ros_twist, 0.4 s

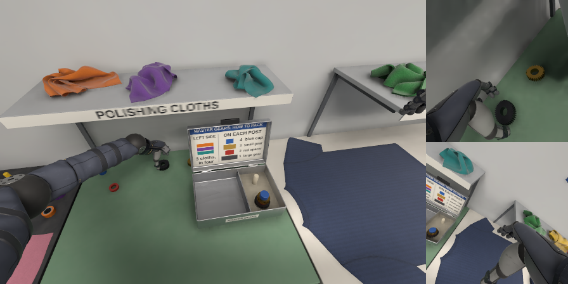R 428 -435 448, 0 0 -100, 100 0 0, 96, tips 15 -12 123, 21 106 124, 4 106 125, -13 107 122, -28 104 102. L 698 232 43, 0 -1 -100, -98 19 0, 72, tips 15 -3 124, 23 -90 125, 6 -90 125, -10 -40 66, -22 -39 59. Head 0 43. Camera 133 0 679, 73 0 -68, 0 -100 0

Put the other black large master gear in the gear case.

right_twist: {linear: {x: 0.000, y: 0.000, z: 0.000}, angular: {x: 0.00, y: 0.00, z: 0.00}}
right_gripper: {position: 0.096}
right_thumb: {thumb_x: 0.000, thumb_y: 0.000, thumb_z: 0.000}
right_index: {index_x: 0.000, index_y: 0.000, index_z: 0.000}
right_middle: {middle_x: 0.000, middle_y: 0.000, middle_z: 0.000}
right_ring: {ring_x: 0.000, ring_y: 0.000, ring_z: 0.000}
right_little: {little_x: 0.000, little_y: 0.000, little_z: 0.000}
left_twist: {linear: {x: -0.002, y: 0.001, z: -0.039}, angular: {x: 0.00, y: 0.00, z: 0.00}}
left_gripper: {position: 0.072}
left_thumb: {thumb_x: 0.000, thumb_y: 0.000, thumb_z: 0.000}
left_index: {index_x: 0.000, index_y: 0.000, index_z: 0.000}
left_middle: {middle_x: 0.000, middle_y: 0.000, middle_z: 0.000}
left_ring: {ring_x: 0.000, ring_y: 0.000, ring_z: 0.000}
left_little: {little_x: 0.000, little_y: 0.000, little_z: 0.000}
head: {pan: 0.00, tilt: 0.00}
